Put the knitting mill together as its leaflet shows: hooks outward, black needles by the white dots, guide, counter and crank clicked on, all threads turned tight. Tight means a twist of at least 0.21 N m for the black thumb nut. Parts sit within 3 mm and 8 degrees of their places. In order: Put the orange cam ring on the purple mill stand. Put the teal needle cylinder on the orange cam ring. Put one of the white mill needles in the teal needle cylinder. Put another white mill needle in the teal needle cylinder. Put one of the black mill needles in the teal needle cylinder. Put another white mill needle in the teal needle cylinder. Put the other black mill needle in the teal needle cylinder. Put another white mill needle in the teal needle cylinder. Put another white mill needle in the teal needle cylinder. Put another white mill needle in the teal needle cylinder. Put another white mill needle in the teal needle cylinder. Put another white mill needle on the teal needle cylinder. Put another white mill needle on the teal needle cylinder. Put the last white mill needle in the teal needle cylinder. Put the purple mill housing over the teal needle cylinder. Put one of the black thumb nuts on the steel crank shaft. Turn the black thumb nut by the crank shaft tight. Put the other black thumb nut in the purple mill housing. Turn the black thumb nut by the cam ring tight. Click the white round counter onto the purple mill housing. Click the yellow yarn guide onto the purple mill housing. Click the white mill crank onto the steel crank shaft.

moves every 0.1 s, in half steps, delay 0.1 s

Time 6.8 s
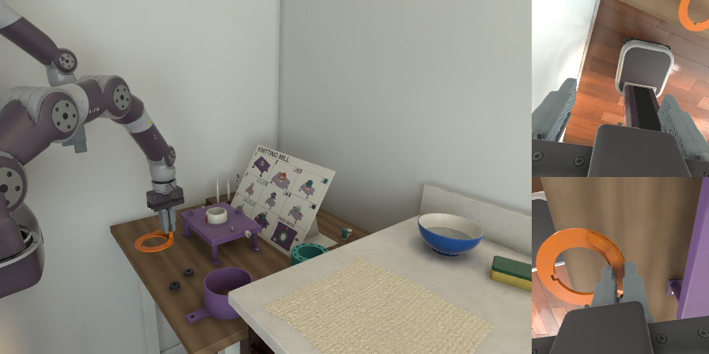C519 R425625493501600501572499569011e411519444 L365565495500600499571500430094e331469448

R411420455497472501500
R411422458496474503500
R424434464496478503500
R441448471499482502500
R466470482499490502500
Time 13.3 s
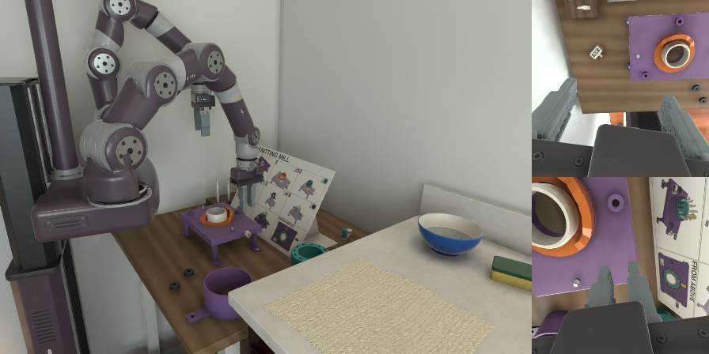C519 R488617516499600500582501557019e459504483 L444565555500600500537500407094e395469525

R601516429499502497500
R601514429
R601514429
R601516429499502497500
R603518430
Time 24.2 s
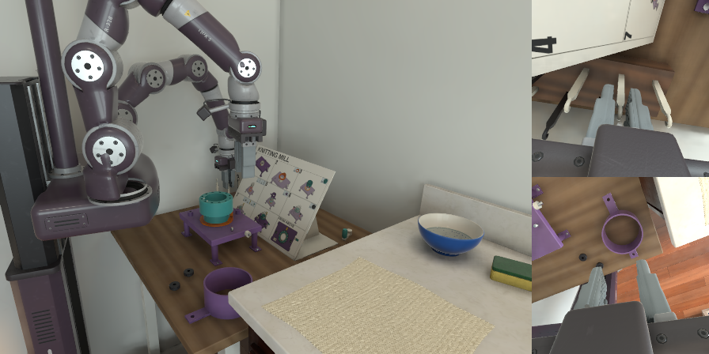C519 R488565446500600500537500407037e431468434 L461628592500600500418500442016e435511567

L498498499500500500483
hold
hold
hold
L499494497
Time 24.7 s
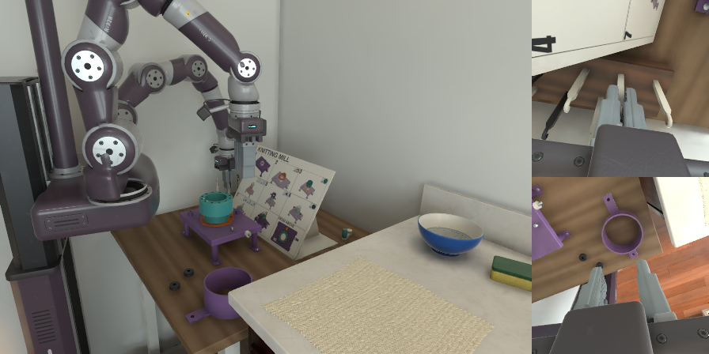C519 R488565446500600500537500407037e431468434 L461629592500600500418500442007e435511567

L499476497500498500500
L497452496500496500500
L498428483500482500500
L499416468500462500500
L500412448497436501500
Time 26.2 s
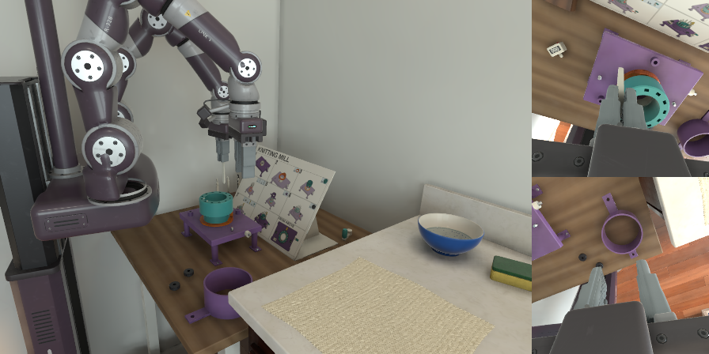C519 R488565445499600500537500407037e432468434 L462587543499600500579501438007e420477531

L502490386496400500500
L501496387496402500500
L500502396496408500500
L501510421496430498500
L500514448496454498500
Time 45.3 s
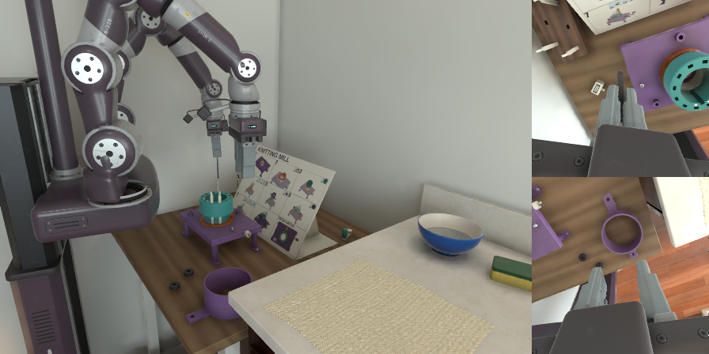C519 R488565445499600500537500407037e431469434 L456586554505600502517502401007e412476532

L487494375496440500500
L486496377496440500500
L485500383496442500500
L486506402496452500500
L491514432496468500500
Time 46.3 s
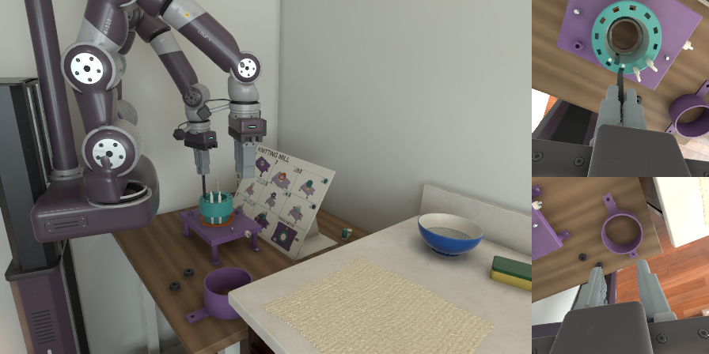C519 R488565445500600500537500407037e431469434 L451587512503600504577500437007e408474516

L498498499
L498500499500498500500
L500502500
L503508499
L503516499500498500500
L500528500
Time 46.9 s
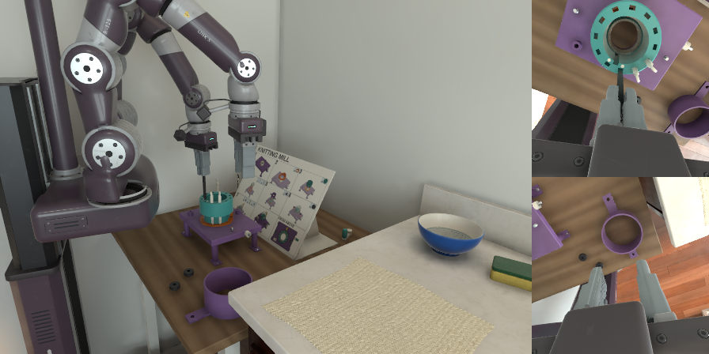C519 R487565445500600500537500407037e431469434 L451588512503600504578500437007e409475516

L498544499
L498556499
L500562500
L500558500
L500544500
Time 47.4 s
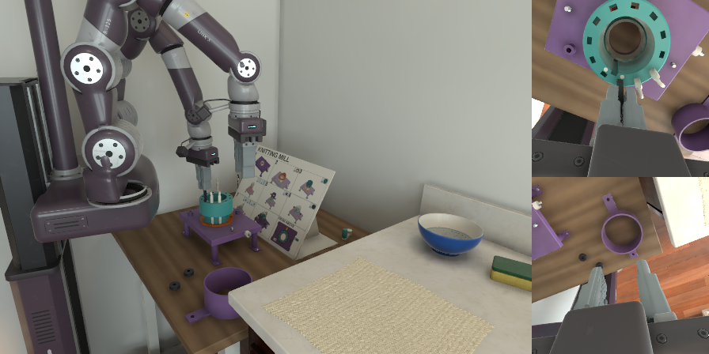C519 R488565445500600500537500407037e431469434 L452601512502600504578501438007e420481514

L498526499
L498510499
hold
hold
L500498500500500500510
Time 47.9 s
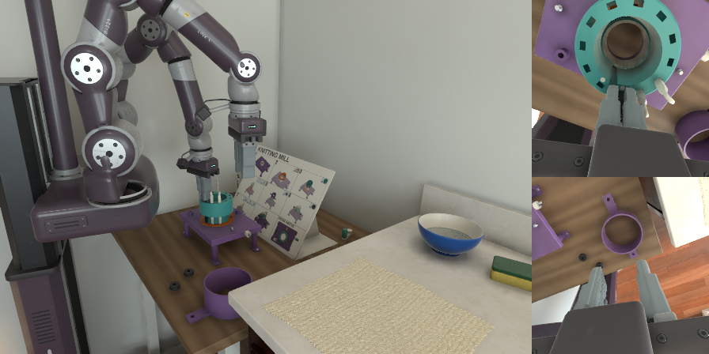C519 R488565445500600500537500407037e431469434 L451608512503600504578500438007e425485513

L500498500500500500506
hold
L497500501
L497496501
L497480501
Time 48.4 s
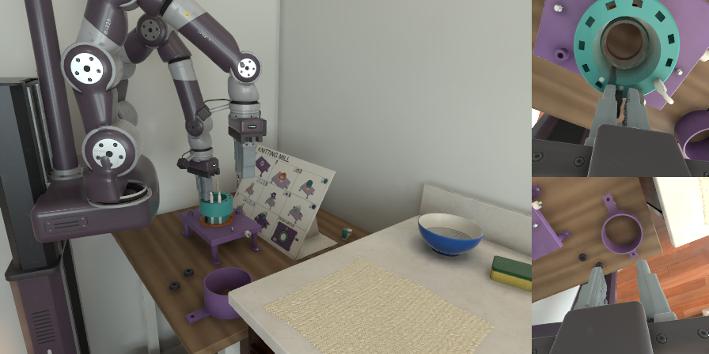C519 R488565445499600500537500407037e431469434 L452608512502600504578500438013e425485513

L499460506500504500500
L503452529500518500500
L511456556500532500500
L518474586502550501500
L524490610503564499500
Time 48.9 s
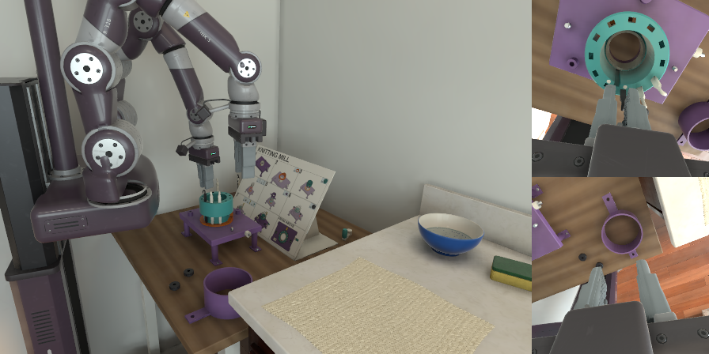C519 R487565445500600500537500407037e431469434 L453599518503600503570500429013e418479518

L527498620503572499500
L528502623503574499500
L526504622504574500500
L524506621504574500500
L523508623504574500500
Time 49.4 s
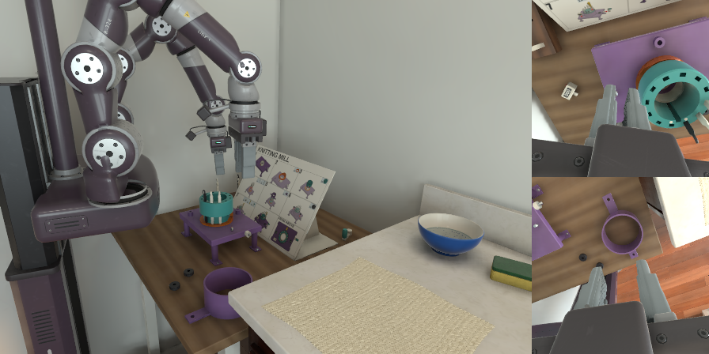C519 R488565445500600500537500407037e431469434 L460598548505600499513499401013e422482534

L524508621504572500500
L524508621504574500500
L524508621503574499500
L523512616503570499500
L521516606503564499500
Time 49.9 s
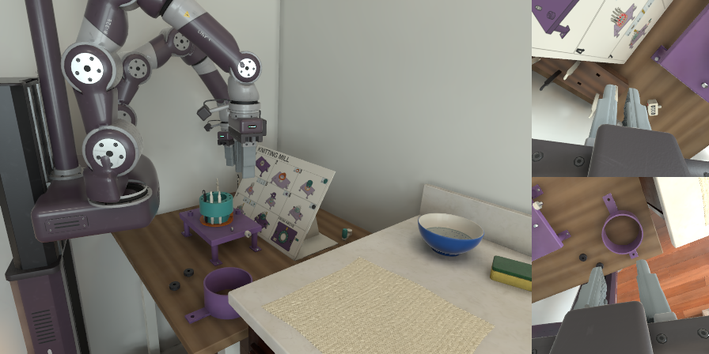C519 R488565445500600500537500407037e431469434 L467601580504600496446499416013e428492553

L515528578503546499500
L508542549503530499500
L504550522
L501552507504504497500
L497546501
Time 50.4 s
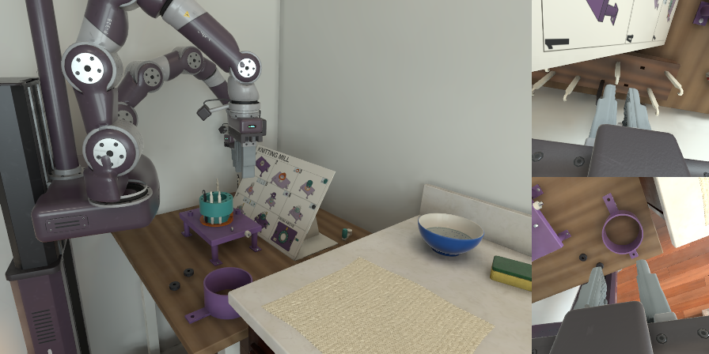C519 R488565446500600500537500407037e431469434 L471610598503600494419499441013e433505565

L498536499
L498520499
hold
hold
hold
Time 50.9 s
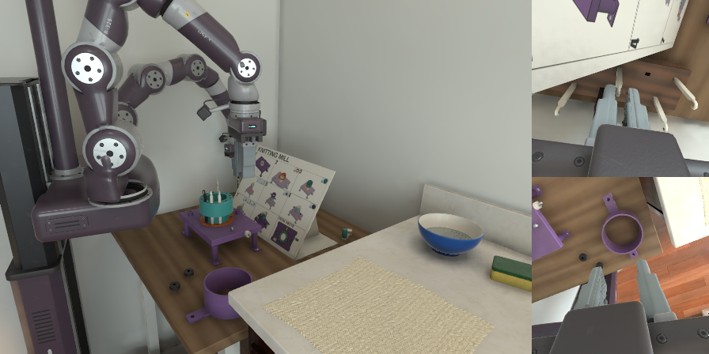C519 R488565446500600500537500407037e431469434 L471618599503600496419500441013e435510567

L500510500500500500504
L500524500
L501534498
L501538498
L498534499
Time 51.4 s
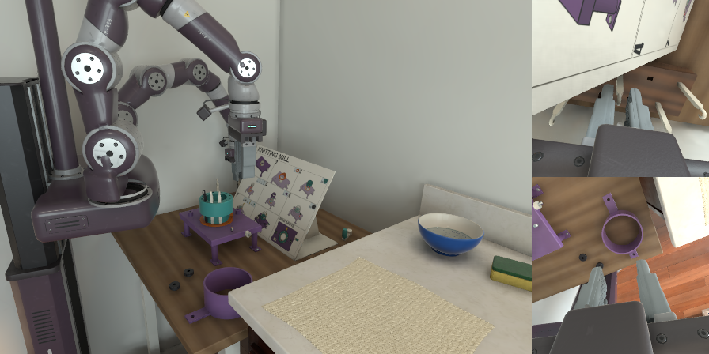C519 R488565446500600500537500407037e431469434 L472624599503600495419500441017e436514568

L498524499
L498512499
hold
L499500497
hold
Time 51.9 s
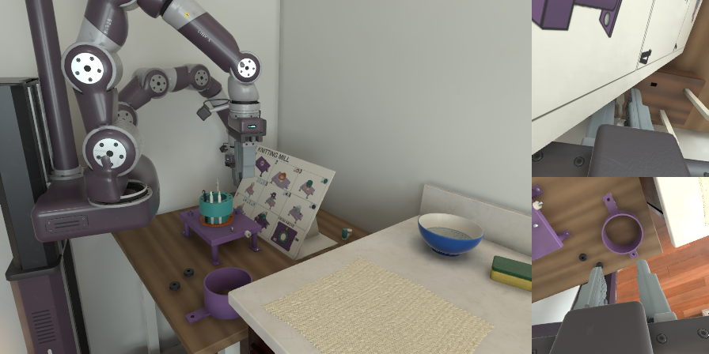C519 R488565446500600500537500407037e431469434 L472629599503600496419500441017e437518569

hold
hold
L498496499502502501483
hold
L498498499500500500500
hold
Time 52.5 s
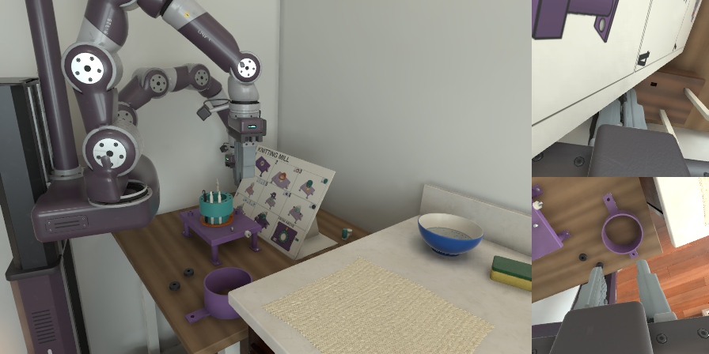C519 R488565446500600500537500407037e431469434 L472629599503600496419500442007e437518569

L498486499
L498464499
L499442497
L497424496
L498414495500496500500
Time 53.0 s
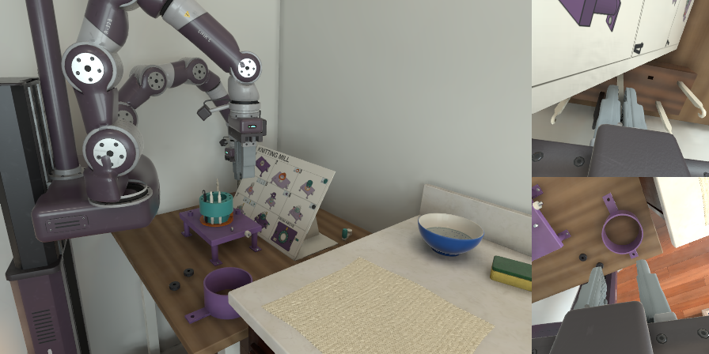C519 R488565446499600500537500407037e431469434 L472620599503600496419501442007e436513568

L497412489499490502500
L497420476499472502500
L498428456497446501500
L497438437498424499500
L496448426500410500500
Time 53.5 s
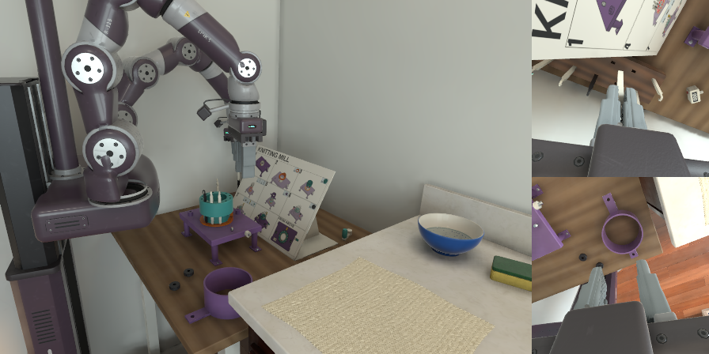C519 R488565446499600500537500407037e431469434 L471599592504600498440501420007e430497560

L497456419497402501500
L495462418497402501500
L494468418498402499500
L496474414498400499500
L495482411498400499500
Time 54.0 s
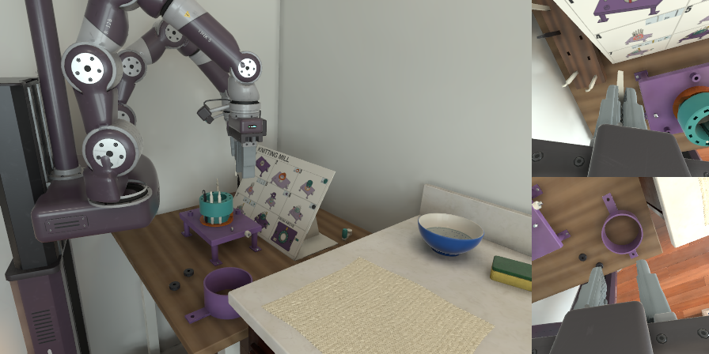C519 R488565445499600500537500407037e431469434 L471589571505600503525502403007e425485544

L493488410497402501500
L493492410496400498500
L494494409496400498500
L494496409498402499500
L494496409498402499500
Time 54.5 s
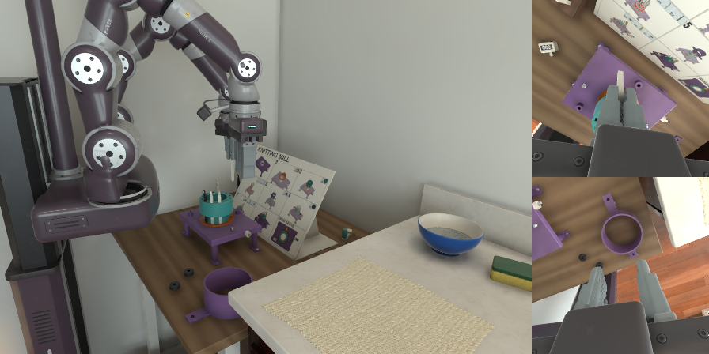C519 R488565445499600500537500407037e431469434 L470586548501600506593501462007e421480531

L492496408496400498500
L492496408496400498500
L492498408498402499500
L493500410497404501500
L494506425497420501500
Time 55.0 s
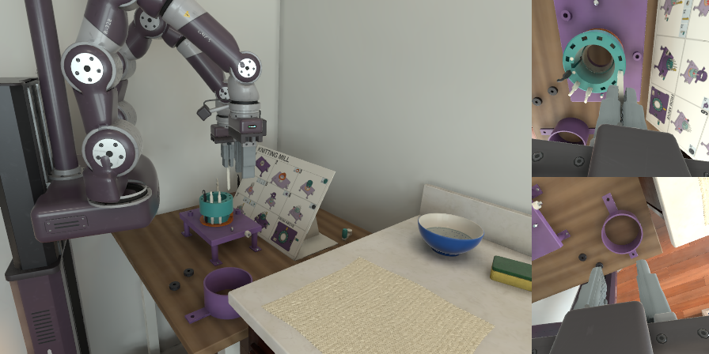C519 R488565445499600500537500407037e431469434 L468585524497600506586500550007e421479521

L496512448498444499500
L496512469498466499500
L498506487
hold
hold
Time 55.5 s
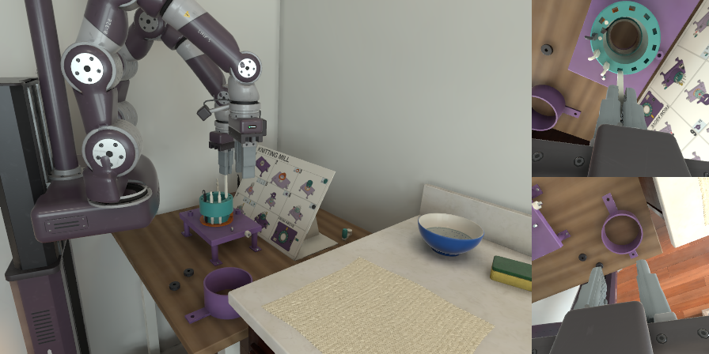C519 R488565445499600500537500407037e431469434 L468588514495600503562500578007e422480516

hold
hold
hold
L497500501
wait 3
L497502501
L497508501498500499500
L497520501
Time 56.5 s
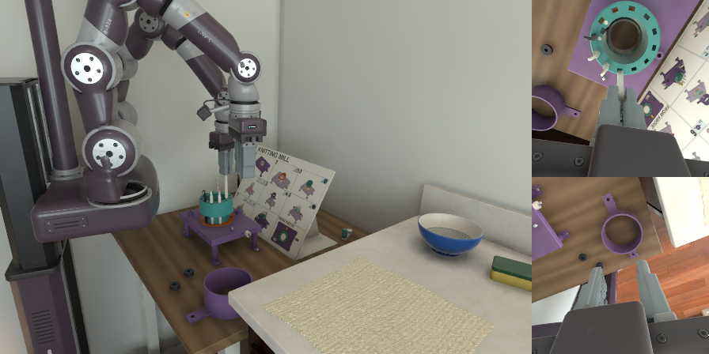C519 R488565445499600500537500407037e431469434 L468588514495600503562501578007e423480516

L496530500
L498544499
L498558499
L497560501
L499554502499500497500
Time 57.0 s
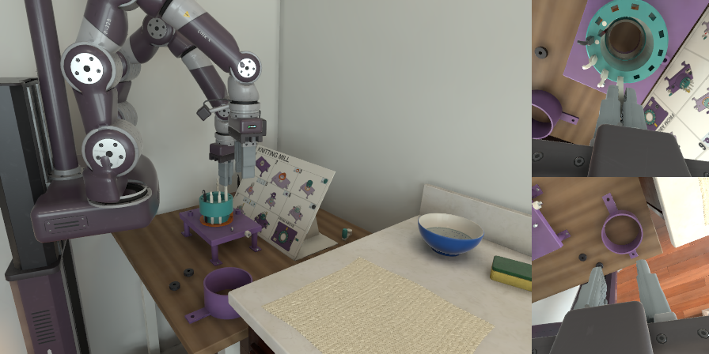C519 R488565445500600500537500407037e431469434 L467599514495600503562501578007e429485516

L497540501
L498524499
L498510499
hold
L497500501
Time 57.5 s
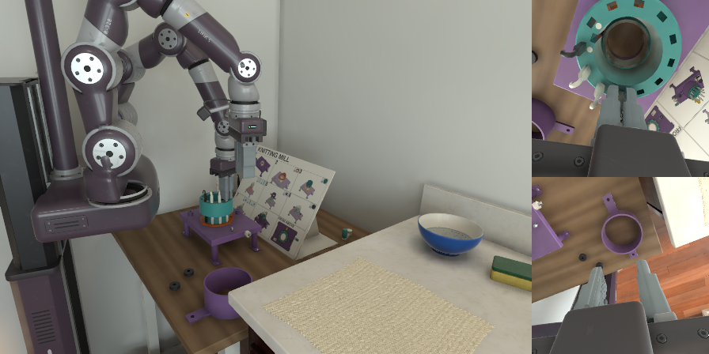C519 R488565445500600500537500407037e431469434 L467608514496600502562501578007e434490515

hold
L497500501500500500510
L497500501500500500506
hold
hold
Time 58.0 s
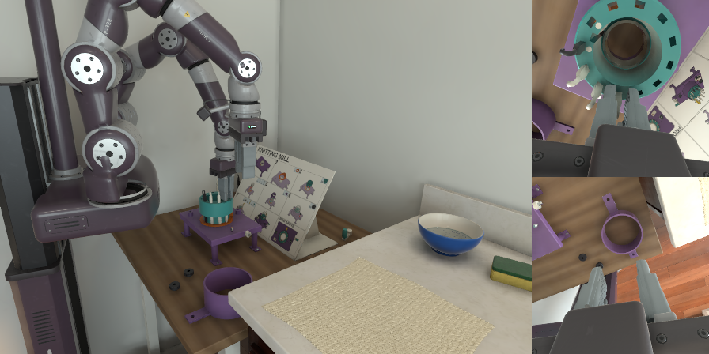C519 R488565445499600500537500407037e431469434 L467608514496600502562501578013e434490515

L498494499
L499476502
L498460508500504500500
L495454531502516501500
L493456560504530502500
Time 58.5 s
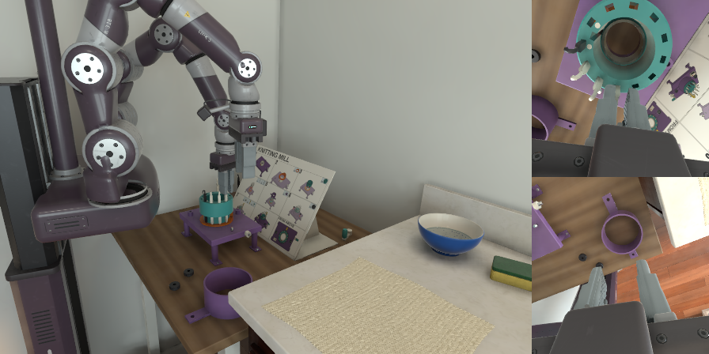C519 R488565445499600500537500407037e431469434 L467603515496600502565501576013e432488516

L494472592505548503500
L497490618505562503500
L496502629507566504500
L495508631508568502500
L494512628508570502500
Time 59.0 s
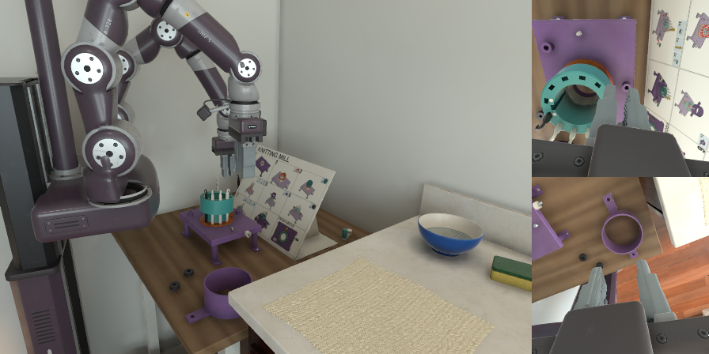C519 R488565445499600500537500407037e431469434 L466599543497600507593501536013e428485527

L494516628509570500500
L495520626509568500500
L495524626509568500500
L496532624510568498500
L496540620508570497500
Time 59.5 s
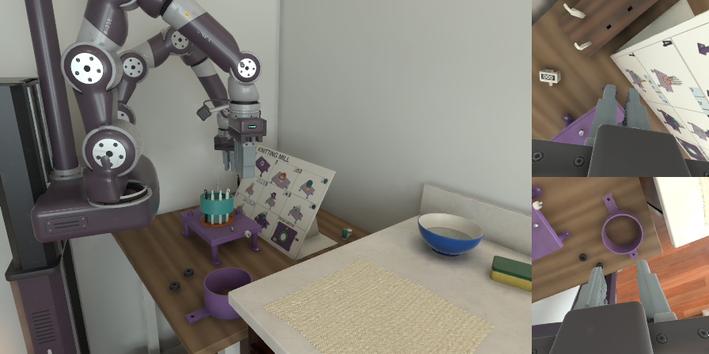C519 R488565445500600500537500407037e431469434 L465604576504599512596500472013e429490545

L496548615508570497500
L498550612507568495500
L495546595507556495500
L496536572506544497500
L496520541504526497500
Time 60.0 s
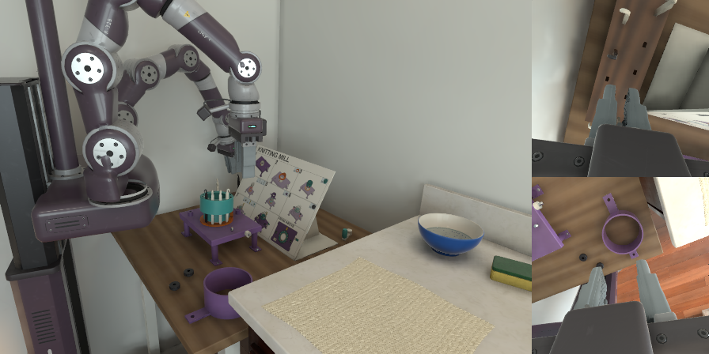C519 R488565446500600500537500407037e431469434 L465617605514598511565499424013e429503565

hold
L500500500503502499500
hold
L498500499500500500505
L501510498
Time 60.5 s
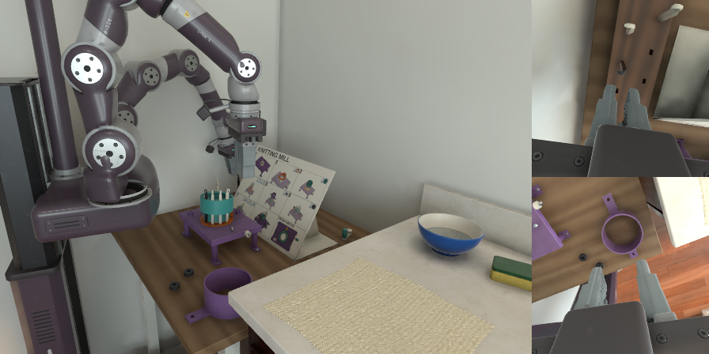C519 R488565445500600500537500407037e431469434 L465619608516598511558500419013e428507569

L504520500
L506528501502500501500
L506534501
L506536501
L504536502
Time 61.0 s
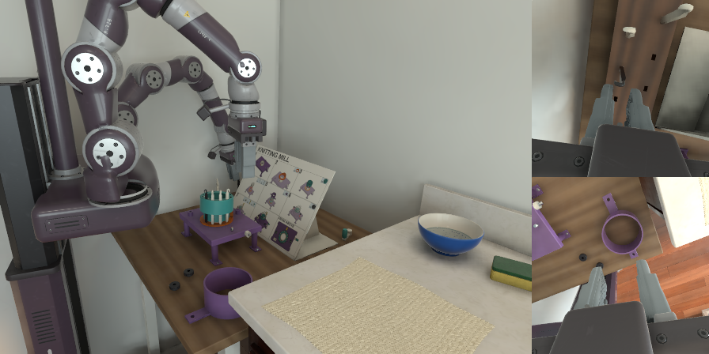C519 R488565446500600500537500407037e431469434 L466626608515598511558500419018e431512571

L505536503501500498500
L505534503
L504528502
L502522501
L500512500
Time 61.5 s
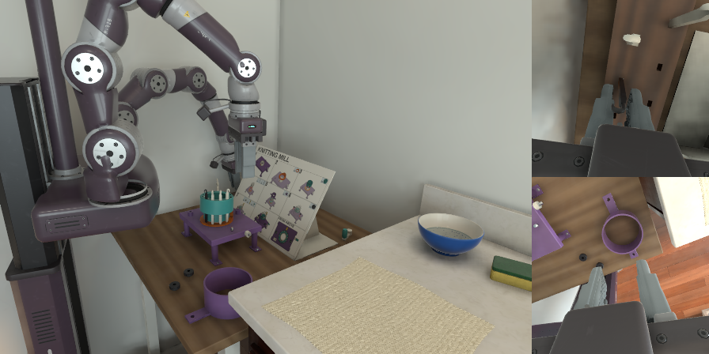C519 R488565446500600500537500407037e431469434 L468636610515598511558500419018e433520573

hold
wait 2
L499498497
hold
L500498496
hold
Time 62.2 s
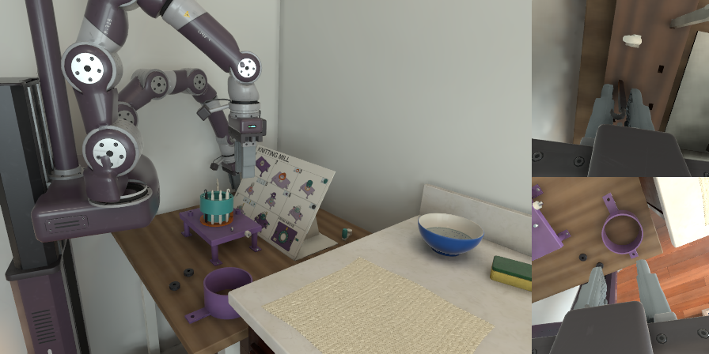C519 R488565446500600500537500407037e431469434 L468637610515598511558500419018e434522574

hold
hold
L498498499500500500482
hold
hold
hold
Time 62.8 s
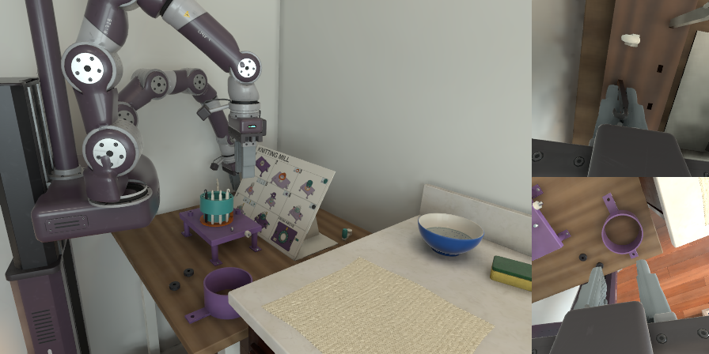C519 R488565446500600500537500407037e431469434 L468637609515598511558500419007e434522574

L498488499
L499472497
L496456495
L488446489
L474452482
L458474469
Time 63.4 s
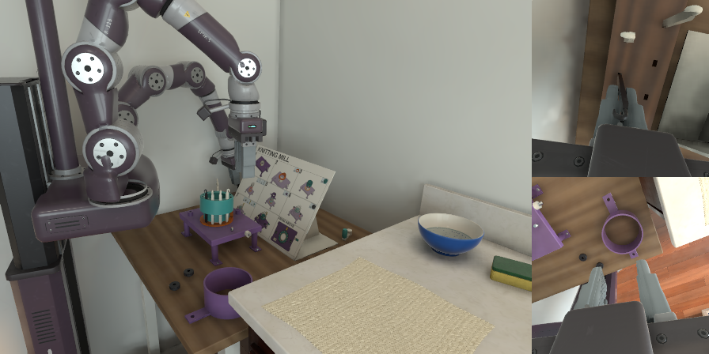C519 R488565446499600500537500407037e431469434 L467629609516598512558500419007e432515571

L454494467
L466510475
L481512485
L492506494
L496500498
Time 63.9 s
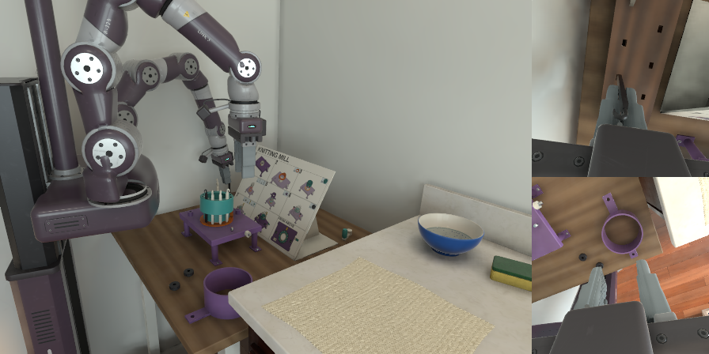C519 R487565445500600500537500407037e431469434 L458627602515598511558500419007e428509569

hold
hold
hold
L504508502503500495500
L506518505505500491500
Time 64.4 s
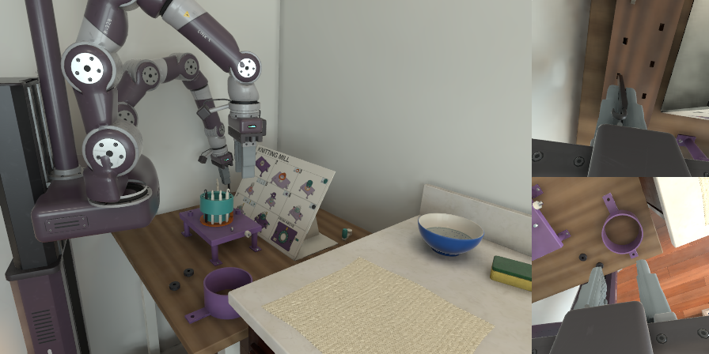C519 R487565446500600500537500407037e431469434 L458628602515598511558500419006e428509570

L503518506504500493500
L500514504504500497500
L499516502
hold
L496516498499498502500
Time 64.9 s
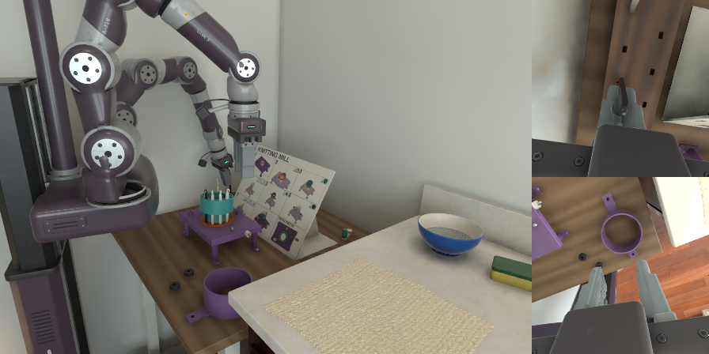C519 R487565445500600500537500407037e431469434 L459630603520597515558500418005e427513570

L496516500
hold
L494514499
L491506495
L485500494498500504500
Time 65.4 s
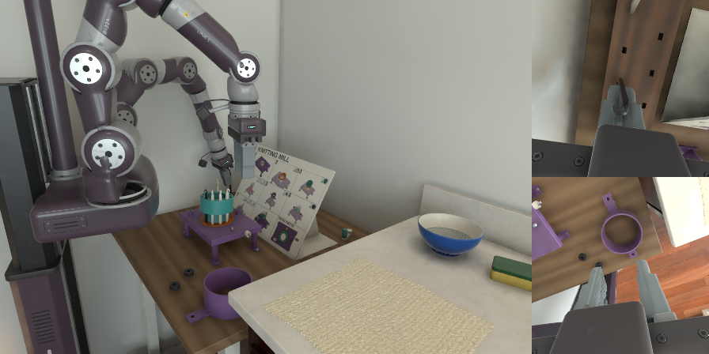C519 R487565445500600500537500407037e431469434 L460630604521597515558500419004e427513569

L486498493
L489500494
hold
hold
hold
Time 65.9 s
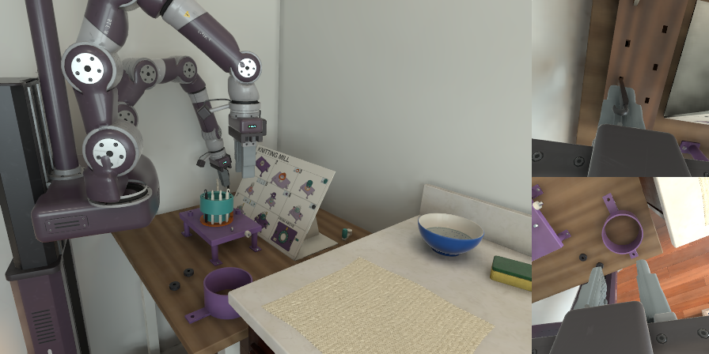C519 R488565446500600500537500407037e431469434 L457630603519597514558500419004e426512569

hold
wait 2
L496498498
hold
hold
L498498499499500502500
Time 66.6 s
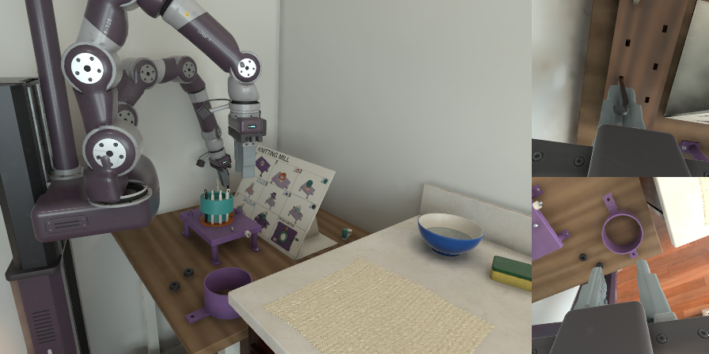C519 R488565445500600500537500407037e431469434 L457630603519597514558500419004e426512569

L500500500498500504500
L501502498
L501504498
L501506498
L498506499
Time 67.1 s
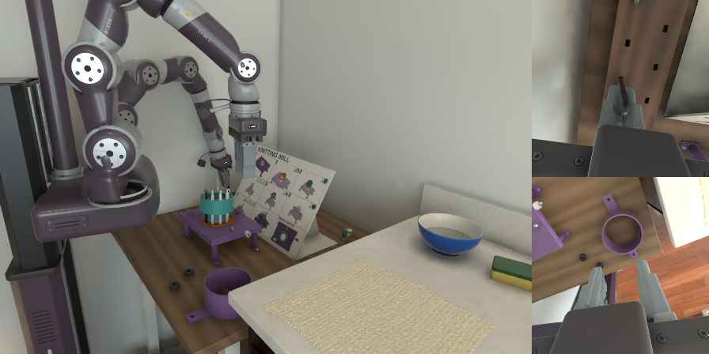C519 R488565446499600500537500407037e431469434 L458631603518598513558500419004e427512570

hold
hold
hold
L498506499
L498514499
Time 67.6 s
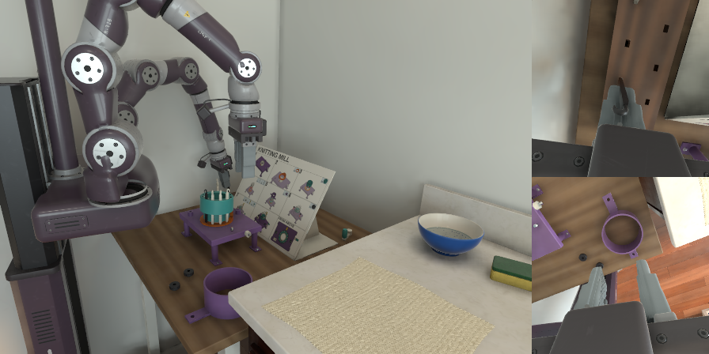C519 R488565445500600500537500407037e431469434 L458632603518598513558500419004e427513570

L498520499
L498520499
L498516499
L496508498
L498502499
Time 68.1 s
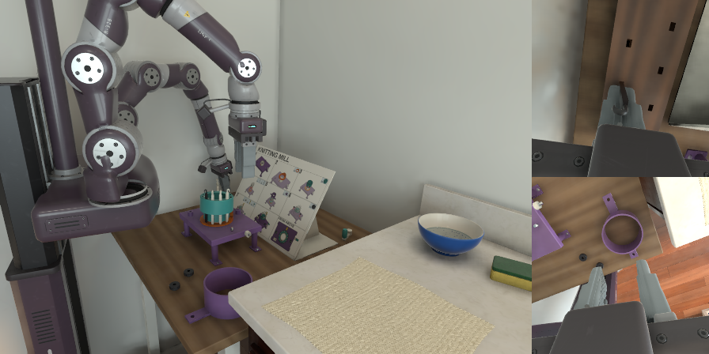C519 R488565446500600500537500407037e431469434 L458637603518598513558500419004e428517571

hold
hold
L498498499500500500512
hold
hold
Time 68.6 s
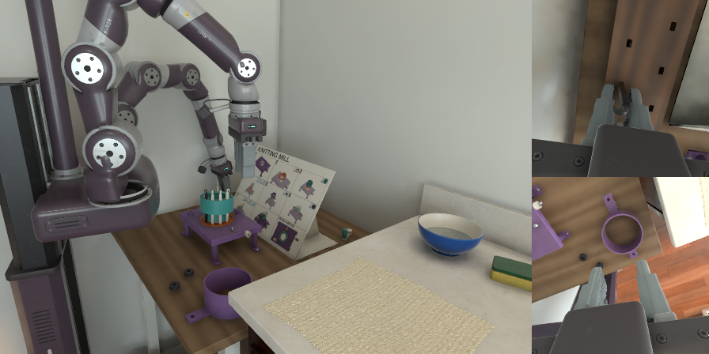C519 R488565446500600500537500407037e431469434 L458637603518598513558500419016e428518571

hold
L497496496
L494478495
Re500502500 L492456494500498500500e497456496
L487438491499494502500
L487430491499486502500
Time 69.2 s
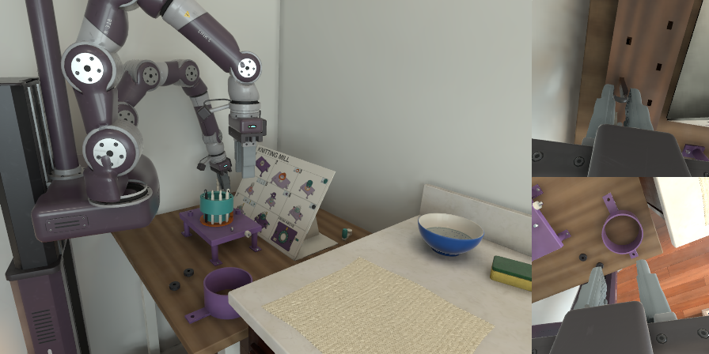C519 R488565446500600500537500407037e431469434 L457632602518598513559500419016e428513571

L492434494495464504500
L495448497492442507500
L498468504490426506500
L503482506488414505500
L508492506486410504500
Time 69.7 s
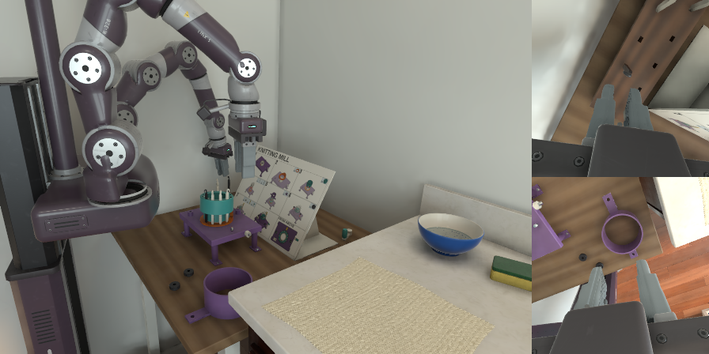C519 R488565445499600500537500407037e431469434 L456618602509599514586499449016e428500567

L508496506487408502500
L509498505487406500500
L510500503488408498500
L508502502490422497500
L508502502492438498500
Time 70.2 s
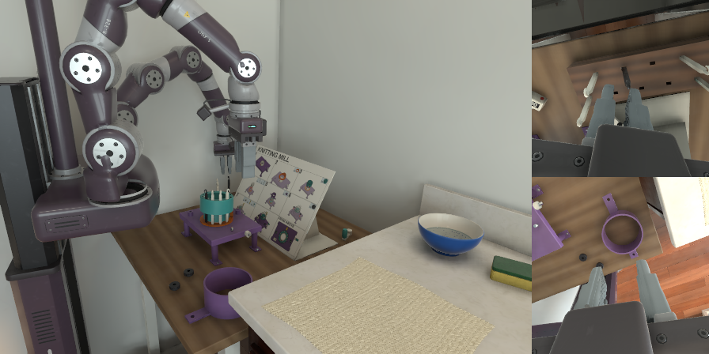C519 R488565446500600500537500407037e431469434 L459617603499600504595500532016e431504569

L504500500495464497500
hold
hold
L499498497500498500500
hold
